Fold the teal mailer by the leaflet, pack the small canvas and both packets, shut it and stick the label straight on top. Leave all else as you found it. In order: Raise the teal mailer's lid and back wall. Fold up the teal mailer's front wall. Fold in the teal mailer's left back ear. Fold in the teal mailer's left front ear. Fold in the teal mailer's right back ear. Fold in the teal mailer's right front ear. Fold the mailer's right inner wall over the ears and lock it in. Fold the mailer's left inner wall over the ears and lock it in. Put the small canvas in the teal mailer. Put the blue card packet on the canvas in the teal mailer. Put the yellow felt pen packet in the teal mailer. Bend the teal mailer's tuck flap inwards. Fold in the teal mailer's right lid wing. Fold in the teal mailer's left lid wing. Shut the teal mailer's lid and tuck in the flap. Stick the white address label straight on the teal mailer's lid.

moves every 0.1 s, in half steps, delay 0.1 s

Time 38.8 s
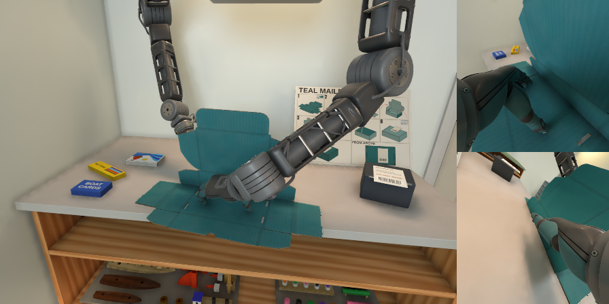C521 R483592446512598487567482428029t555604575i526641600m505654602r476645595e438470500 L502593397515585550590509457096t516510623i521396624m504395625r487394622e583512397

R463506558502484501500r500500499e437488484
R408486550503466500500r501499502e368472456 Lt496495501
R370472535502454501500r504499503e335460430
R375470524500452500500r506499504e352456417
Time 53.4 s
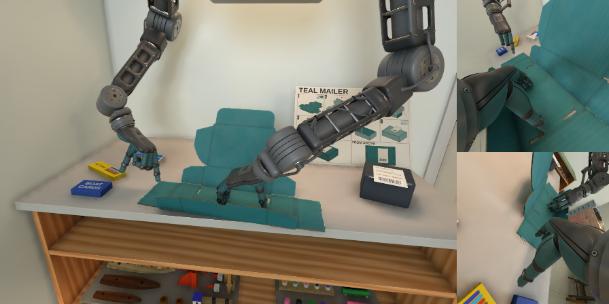C521 R438587427484596480596511475071t515488623i515605624m506544574r490541566e448477498 L513594397508597523592501462091t515506625i521401625m504400625r488399622e604510406

R546512581479502511500e646482506 L509524505497500492500
R533510553485500508500e614496491 Lr497501500
R514504526 Lm497501502
hold
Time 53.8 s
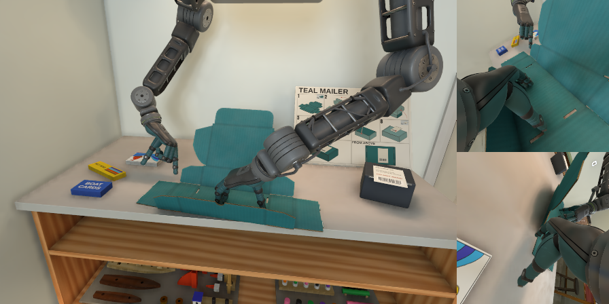C521 R447589443476591465595514472071t515488623i515606624m506544574r490541566e473471501 L513594397508597521592501462092t515507625i521400626m506399624r489398621e604510406

Lm497501503r497502501
hold
hold
Lm497500503r497502501
hold
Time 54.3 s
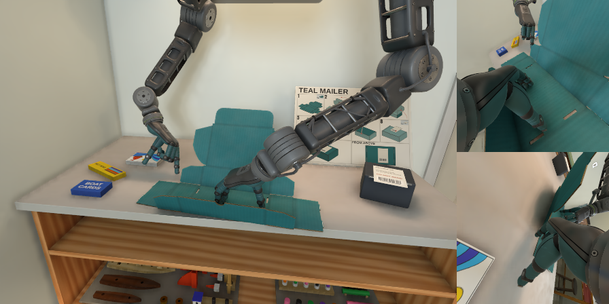C521 R447589443476590464595514472071t515488623i515605624m506544574r490541566e474471501 L512594398507597521592502462091t515507625i521400626m505400625r487399621e604510406

hold
Lm496500503
Lm496499503
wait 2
R514502496 Lr500501501
R531508492
R540512487e510500498 Lm496498502r501500500
R533510484e496500502
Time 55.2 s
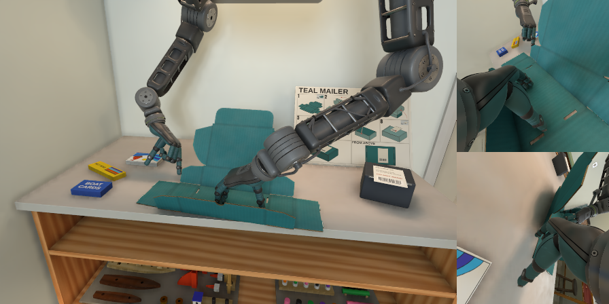C521 R450590442476590464595514472071t515488623i515605624m506544574r490541566e476471501 L512594398507597521592502462091t515507625i521400626m505401626r486400622e604510406

R514506475e475502504
R499500467e461504505 Lm495498502r501500500
R492488461e457500507
R497478458501500498500e462498507
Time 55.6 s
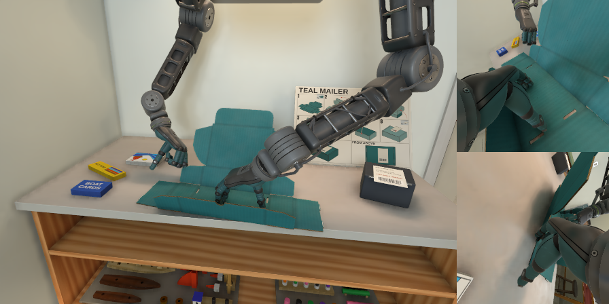C521 R454592437476590464595514472071t515488623i515606624m506544574r490541566e472472501 L512594397507597521592502462092t515507625i521400626m505400625r487400622e604510406

R510470450514500491500e448504502
R525466442529498483500e429518493 L509524502
R539470441547496474500e415544473 Lm496499502
R552480450559498472500e422568450
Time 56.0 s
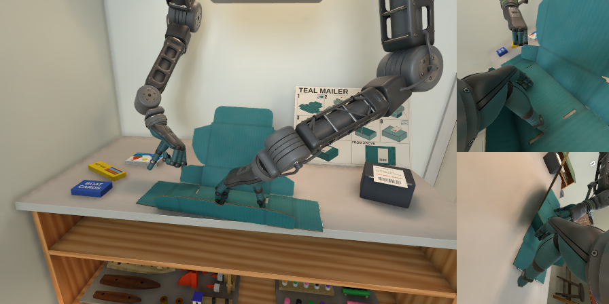C521 R457586428482595473596511474071t515488623i516605624m506544574r490541566e460473502 L512594398507597522592502462092t515507625i521400626m504399625r487400622e604510406

R560494465563500480500i499502499 Lm496499501
R567504479557500489500e476572434
R562514493546500496500i500503499e479556442 Lm495499501
R550520504535500499500e489540455
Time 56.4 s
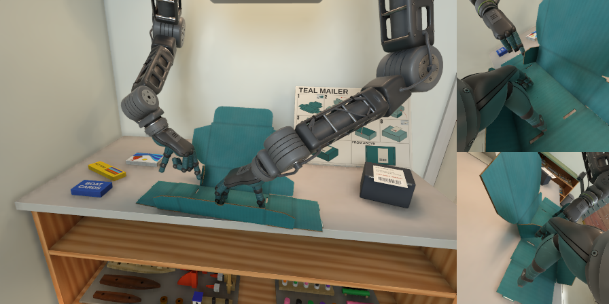C521 R469585421495599514598508479070t515488623i515603625m506544574r490541566e450488490 L512594397507597521592502462092t515507625i521400626m504399625r487399622e604510406

R536520513521500500500i500505498 Lr500501500
R528518517511500499500 Lm495500502
R517514517506500500500
R508510512i501503499
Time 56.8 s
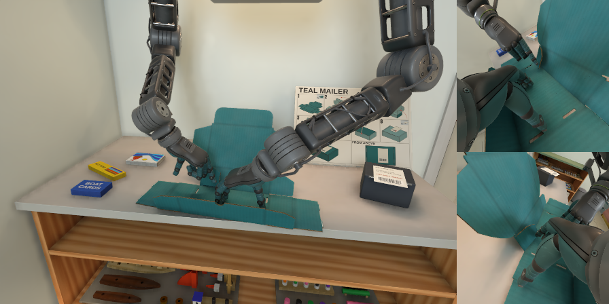C521 R478588423495595531598511481072t515488623i515605624m506544574r490541566e449493484 L512594397507597521592502461092t515507625i521400626m504399625r487399621e604510406

R496498502497500500500i501503499 Lm495501503
R484486491493500499500 Lr501501500
R469478484487500499500
R456476483480502501500
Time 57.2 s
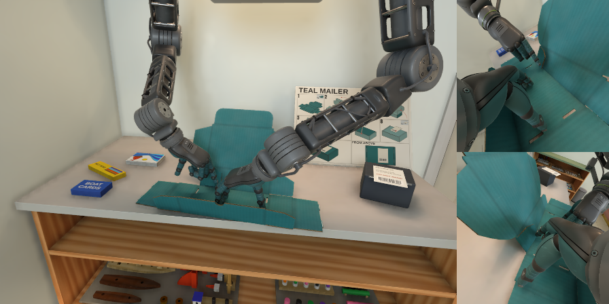C521 R477588424495595530598511481072t515488623i515607623m506544574r490541566e449493485 L512594398507597522592502462092t515507625i521400626m504399625r487399622e604510406

R442478494467502501500i501500500e481458539 Lm496501502
R431484509455502500500i500499500e499442555 Lr499500500
R434496524450500509500e512432562 Lm495502502
R439502524451500516500e510436552
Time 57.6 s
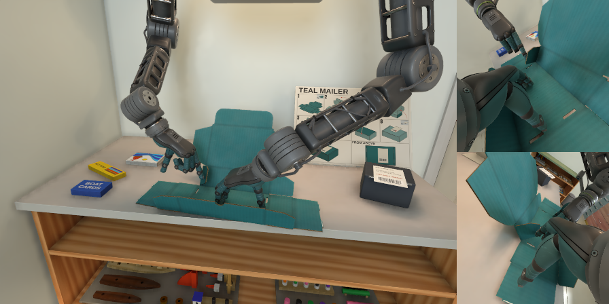C521 R466584421496600508597506478071t515488623i516605624m506544574r490541566e446485492 L512594398507597522592502461092t515507625i521400626m504399625r488400621e604510406

R416500501470500513500e479466521
R390496470490498505500e445504484
R399506433518490497500i500504499 Lm497502503
R429520414542480494500
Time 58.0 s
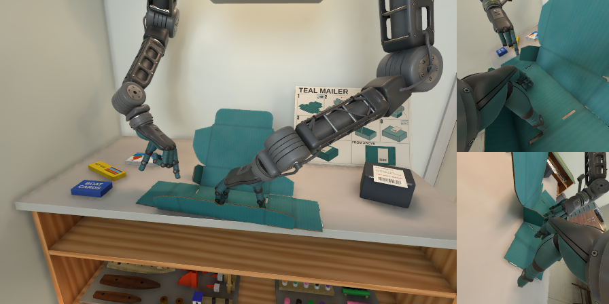C521 R449584421488598486597508477070t515488623i516602625m506544574r490541566e442478497 L512594398507597522592502462092t515507625i521400626m503399625r487400621e604510406

R453528402552476495500
R466528409551476497500e437584341
R479526415548478497500
R490518417531486498500e477548363
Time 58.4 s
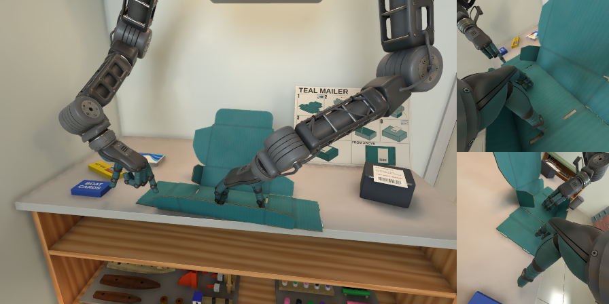C521 R437589404492598516599509495072t515488623i516606624m506544574r490541566e424495469 L512594398507597521592502461092t515507625i521400626m504400625r487400621e604510406

R500510418513494501500e489528400
R523506446
R551506473 Lm496501502
R547504510
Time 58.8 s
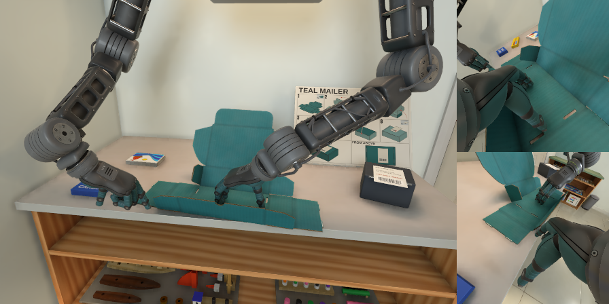C521 R438592389491595530600509503072t515488623i516606624m506544574r490541566e422503447 L512594397507597522592502461092t515507625i521400626m504400626r487400621e604510406

R526500534
R513494546
R516486546
R528482546491502498500
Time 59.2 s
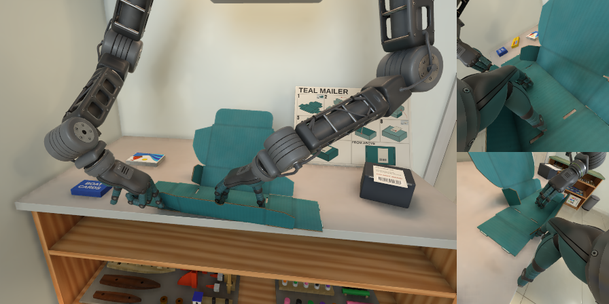C521 R445592393491595529600509502072t515488623i515606624m506544574r490541566e424502452 L512594397507597522592502462092t515507625i521400626m504399625r487400621e604510406

R541478550481502494500
R557478542467502492500e523468592
R567482527456502496500
R573490508454502504500
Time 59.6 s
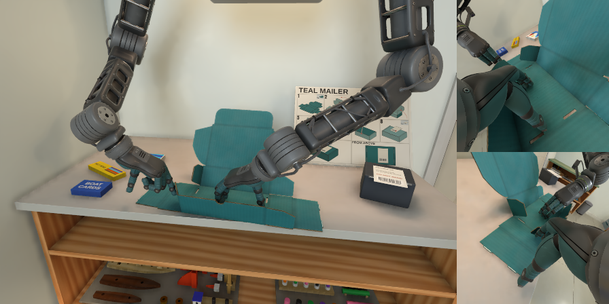C521 R453587402494598517600506500071t515488623i515605624m506544574r490541566e425497467 L512594397507597522592502462092t515507625i521400626m504400625r487400621e604510406

R569496491457500513500 Lm495502502
R561502476464500514500
R548508470472500513500i500502499e548506515
R529510473481500510500e537512503
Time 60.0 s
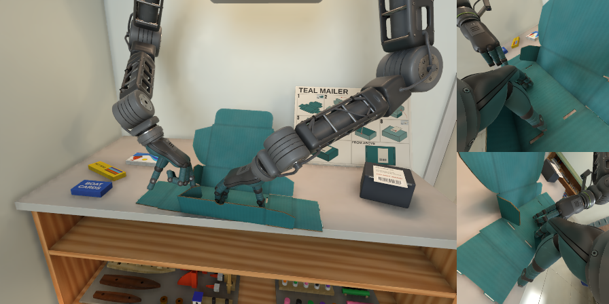C521 R467586400488598487599512497071t515488623i516605624m506544574r490541566e434493479 L512594398507597522592502462092t515507625i521400626m504400625r487400621e604510406

R517510478489500506500
R506506487 Lm496502502
hold
Ri499501499
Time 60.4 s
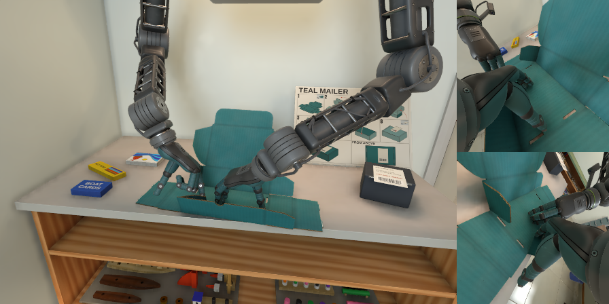C521 R471588395483596478598517496072t515488623i516606623m506544574r490541566e440495479 L512594398507597522592502461092t515507625i521400626m504399625r487400621e604510406

hold
Ri499500500
R498500499498502499500i499498501
R500502494497502500500i500496502
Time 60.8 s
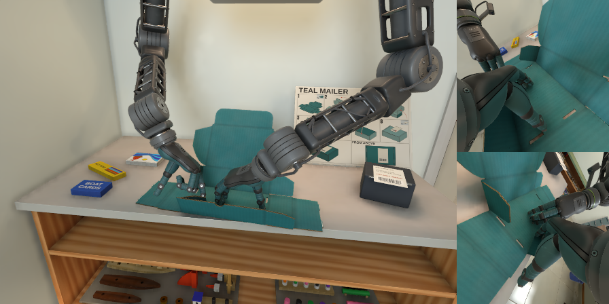C521 R471588394483596478599517496072t515488623i515606623m506544574r490541566e440495479 L512594398507597522592502461092t515507625i521400626m504400625r487400621e604510406

R497500500500500500500i500494502
R492496512504500498500i500494502 Lm496502503
R482490524510500495500
R475488531515498492500i500497500
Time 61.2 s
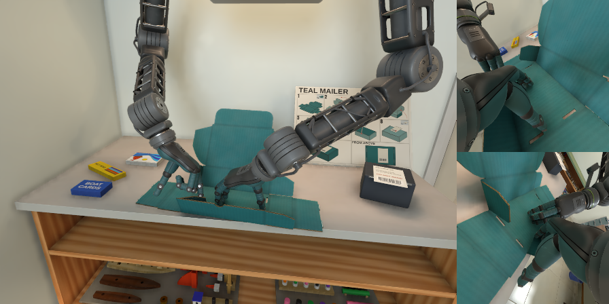C521 R471588395483596478599516495069t515488623i515601625m506544574r490541566e439495479 L512594398507597522592502461092t515507625i521400626m504399625r487399621e604510406

R457490531525498487500
R438496528533498484500i500503499e453498475
R431500514537500488500i500507499
R442504502538500493500i500507499
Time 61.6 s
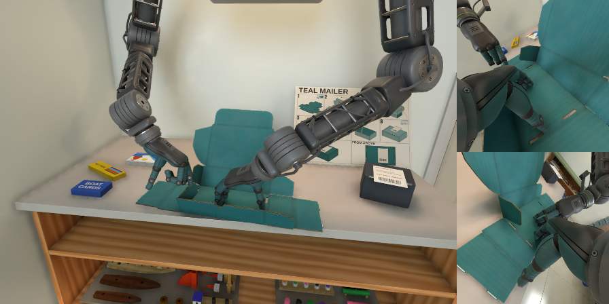C521 R463586402492599494600508498068t515488623i515599625m506544574r490541566e431493478 L512594398507597522592502462092t515507625i521400626m504400625r487399621e604510406

R463504497525500498500
R483502498513500501500
Lm496502502
hold
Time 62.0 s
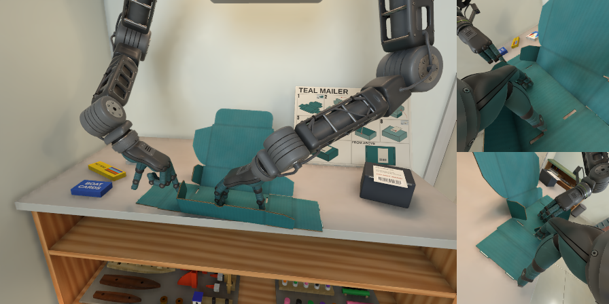C521 R454587403495599513600505499071t515488623i515604624m506544574r490541566e426495470 L512594398507597522592502461092t515507625i521400626m504400625r487399621e604510406

hold
Rm500500501
Ri502502500m500501512r500499505
Ri504502500m499512533r499500524
Ri505502500m498541547r498527550
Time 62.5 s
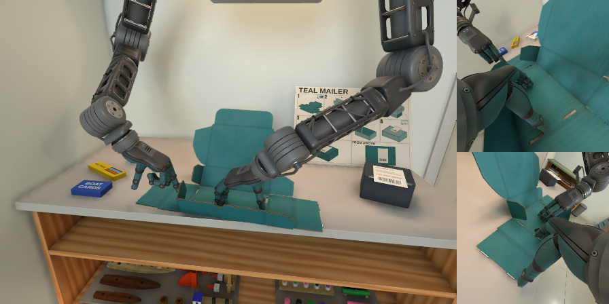C521 R454587403494599513600506499071t515488623i516604624m506543577r490540567e426495470 L512594398507597522592502462092t515507625i521400626m504400625r487399621e604510406

Rm498554538r498554550
Ri502500500m499545517r498564529
Rm500524502r500537508
Rm500513499r500517498
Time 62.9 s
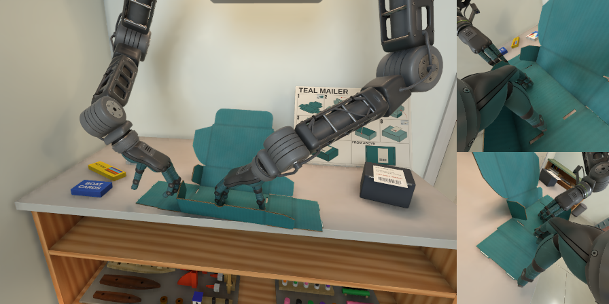C521 R454587403494599513600506499096t515488623i520606624m504593626r488587623e426495470 L512594398507597522592502462092t515507625i521400626m504400625r487399621e604510406

Rr500508499
Rt500501500i500499500m501500500r500504499 Lt500501500i500499500m497499502r500498500
R499488502498498499500t500511501i500484501m500488500r500490499 L511516502t500506498i500494498m496494502r500494500
R492468503t500516501i500484501r500489500 L514502502m496493502
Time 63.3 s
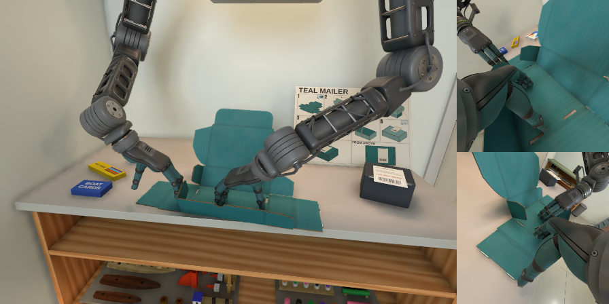C521 R454587403494599513600506499096t515488623i521605624m504605625r488605622e426495470 L512594398507597522592502462092t515507625i521400626m504400625r487399621e604510406

R488448505500496497500t500515501i500486501m500488500r500489500 L517488502i500496499m496493502
R486434507498494496500t500511500m500494500r500490500 L518476500m498496501
R495434506498492496500i500495500m500495500r500496500e481476518 L533470489m502500499
R506440505500492494500t500501500i500501500m500499500r500495500e490482515 L557474481496498499500
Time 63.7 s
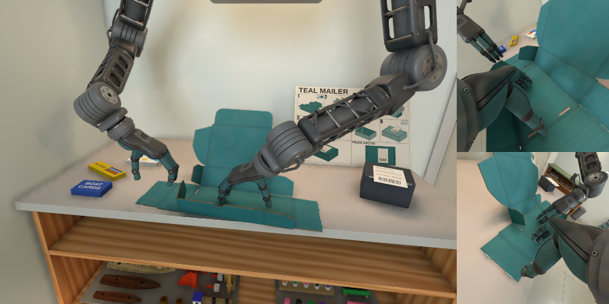C521 R452577403496599512600504502069t515505624i521588626m504590625r488591622e422491473 L515591398511597521592498462096t515512623i521394624m500391627r487394621e607509406

R538454502500494494500t500507500i500497500m500498500 L586482472492498501500m503502498
R575472499500494494500t500501500i501500500m500499500 L610488466487496499500
R617492497500492494500t500508500i500495500m500498500 L625494464483496501500m501501499
R648508495500492494500t500498500i500499500m500497500e558544482 L633498467479494503500
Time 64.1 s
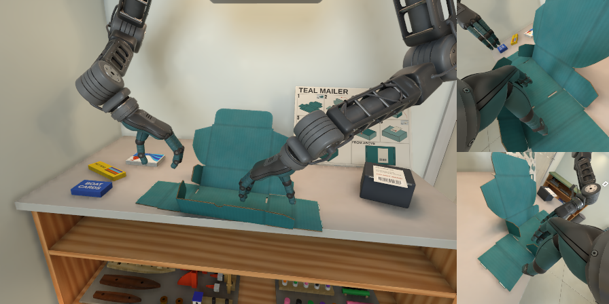C521 R460567404499599511600500507061t515511624i521586626m504588625r488586622e422490475 L531587392511598515593495463096t515512623i521394624m503393625r487394621e622503406

R650520496498494496500m500498500e572548481 L626500483476494503500
R632530496498496496500t500496500e571544480 L615502505475494502500
R588536497i500501500 L587508534469492502500
R544540499498498499500 L558510564465490504500e547444571
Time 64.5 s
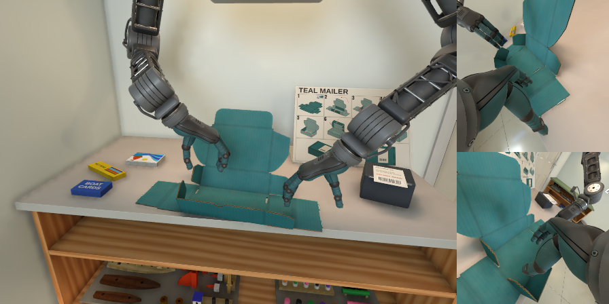C521 R489570403501599510599497512060t515509624i521584626m504586625r488586622e434499471 L558586388509600499594491468096t515512623i521394624m504394625r487394621e642488411

R517540502 L537512586462490504500e529454592
R506540502 L524510591462490504500e510464610
R500542500 L518510582463490505500e490472627
R494544500 L511510581465490504500e468474642
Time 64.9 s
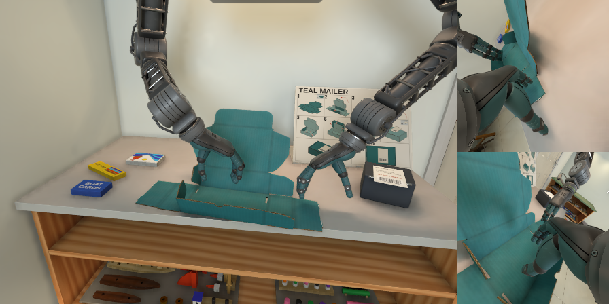C521 R495578403502600510599497513061t515509624i521585626m504586625r488586622e439502468 L567588401507596474597487478096t515513623i521394624m504394625r487394621e649477428

R492544501 L508510566472494502500e462478621
R490548499 L507506538e475486568
R491548498500500503500
R494542498499500507500
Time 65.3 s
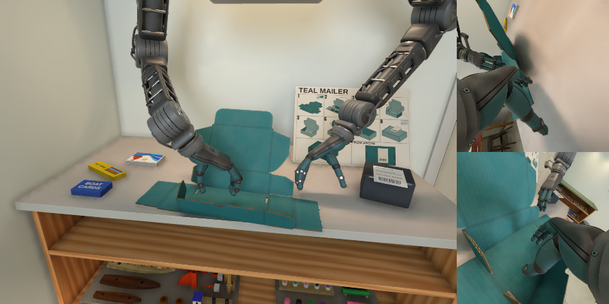C521 R494588403502599510599497513061t515509624i521585626m504586625r488586622e440504466 L569589414506590457598486484096t515513623i521394624m504394625r487394621e643473450

R496536502501500511500
R497528500501500514500
R496520499499500513500
hold
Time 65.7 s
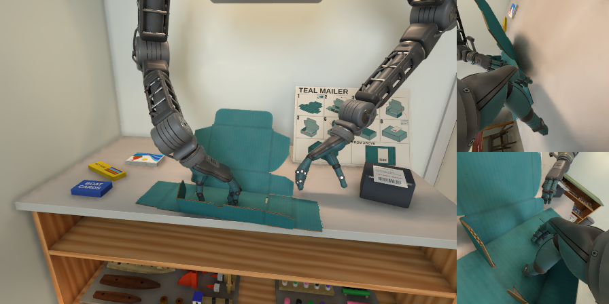C521 R494594403497599510599502513061t515509624i521585626m505585623r488586622e442505463 L569589414506590457598486484096t515513623i521394624m504394625r487394621e643473450

R493522502m499501503r499500500
Rm498501503
Rm498502503
Ri500501500m498503504
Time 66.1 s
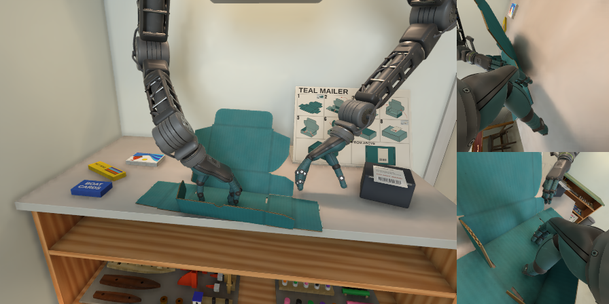C521 R494594403497599509599502513060t515509624i521584625m505584623r488585622e442505463 L569589414506590457598486484096t515513623i521394624m504394625r487394621e643473450

R492520501i500502500 L501498498
hold
Rm497504504
Rm497504505 L501500498
Ri500502500
Rm497505505
hold
Ri500499500m497507505 Li499500500m500507501r500501500
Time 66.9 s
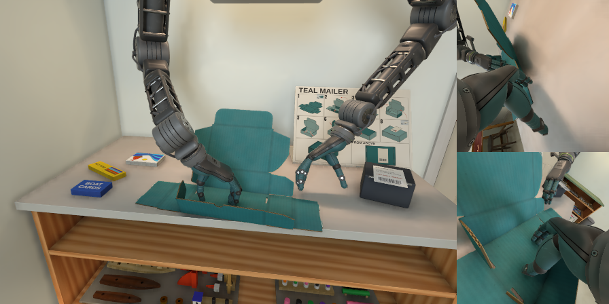C521 R494594403497600509599502513061t515509624i521586625m504583624r487586622e442505464 L569589414506590457598486484096t515513623i521394624m504394625r487394621e643473450

Li497500500m500533495r500521501
Rm497508505 Li495500499m501556473r501553486
L501498498m502552456r502561461
Rm497509504 Lm499528461r503542446
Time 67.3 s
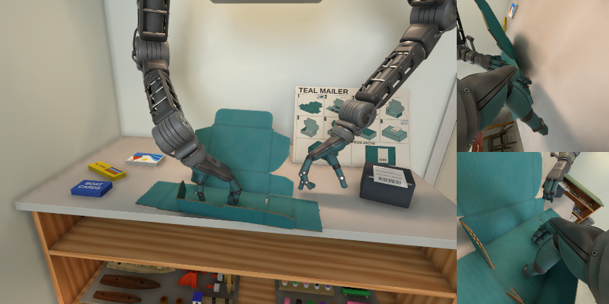C521 R494594403497600509599502513060t515509624i521585625m504583625r487586622e442505464 L569589414506590457598486484079t515513623i519397625m507439611r487432617e643473450

Li498493498m500511477r502515459
R492524501m497510504 Li498495498
Lm501501494r500500495
Lm500500495
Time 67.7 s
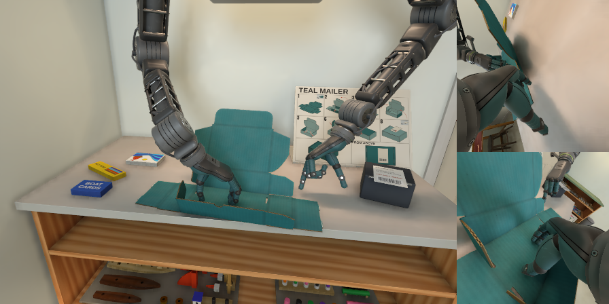C521 R494594403497600509599502513061t515509624i521585625m504584625r487586622e441505464 L569589414506590457598486484072t515513623i516395624m506456579r490460567e643473450

Rm496510504 Lm500500496r500500499
hold
Rm496511503
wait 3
Rm497510504
